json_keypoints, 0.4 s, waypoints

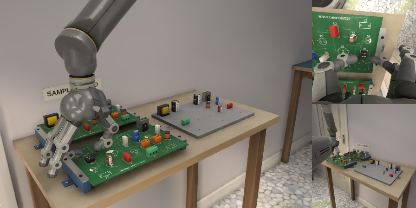R 705 88 48, 2 2 -100, 63 78 3, 32, tips 0 -29 158, 30 104 172, 0 26 160, -30 104 172. Base. Camera 395 658 404, 21 -92 -34, -98 -21 -2
{"arm": {"points": [702.6, 85.3, 168.1, 688.7, 67.7, 47.5, 721.1, 107.8, 48.9], "thumb": [0.0, -29.2, 158.1], "index": [30.3, 103.9, 171.8], "middle": [0.0, 25.6, 160.3], "ring": [-30.3, 103.7, 172.0]}, "base": [0.0, 0.0, 0.000]}

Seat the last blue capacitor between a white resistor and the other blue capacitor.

{"arm": {"points": [702.5, 85.6, 220.4, 689.6, 69.4, 99.8, 719.7, 106.8, 101.1], "thumb": [0.0, -26.9, 157.9], "index": [30.3, 122.7, 159.1], "middle": [0.0, 25.2, 160.5], "ring": [-30.3, 122.5, 158.3]}, "base": [-0.2, 0.0, 0.000]}
